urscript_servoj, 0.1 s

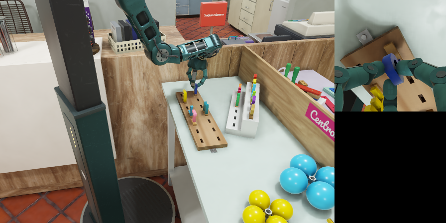R joints 10 18 78 42 -107 86, 452 9 75, -7 3 -100, 8 -100 -4, 17, tips 0 -16 151, 15 9 152, -15 8 151. Torso joints 832. Base. Camera -312 -825 677, 48 67 -56, 81 -58 -1
servoj([0.1739, 0.3069, 1.3645, 0.7312, -1.8669, 1.4971])
rq_move(226)
set_thumb([0.000, -0.016, 0.151])
set_index([0.015, 0.009, 0.152])
set_middle([-0.015, 0.008, 0.151])
set_torso([0.832])
set_base([0.000, 0.000, 0.0000])

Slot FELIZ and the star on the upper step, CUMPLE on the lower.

servoj([0.1740, 0.3064, 1.3839, 0.7352, -1.8810, 1.5105])
rq_move(253)
set_thumb([0.000, -0.014, 0.150])
set_index([0.010, 0.005, 0.149])
set_middle([-0.012, 0.006, 0.150])
set_base([0.000, 0.000, -0.0001])
